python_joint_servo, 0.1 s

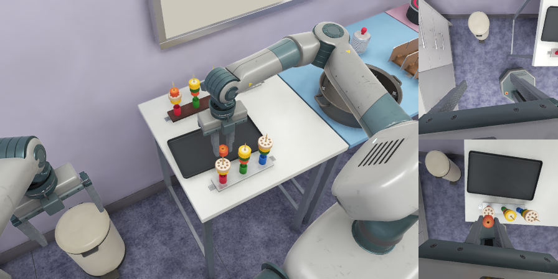R joints 98 23 -88 112 -82 92 103, 512 -37 195, 0 0 -100, -23 -97 0, 31. L joints -22 128 23 112 122 -75 33, 496 416 295, 0 0 -100, 0 -100 0, 128. Torso joints 668. Base. Camera 20 338 1014, 52 -35 -78, -59 -81 -3
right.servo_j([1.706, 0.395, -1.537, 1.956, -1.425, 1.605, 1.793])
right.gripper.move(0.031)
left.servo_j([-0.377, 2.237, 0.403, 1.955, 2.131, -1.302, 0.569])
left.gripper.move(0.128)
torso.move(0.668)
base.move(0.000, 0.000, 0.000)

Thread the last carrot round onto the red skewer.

right.servo_j([1.677, 0.398, -1.556, 1.965, -1.460, 1.587, 1.797])
right.gripper.move(0.000)
